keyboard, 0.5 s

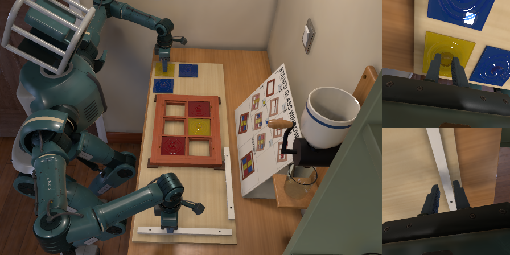R -23 1053 544, 0 100 0, -1 0 -100, 28. L -77 1086 1345, 0 100 0, -1 0 -100, 22. Base. Camera 1118, 3 74 67, 100 -4 0

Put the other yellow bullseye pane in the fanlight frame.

L> r12 x21
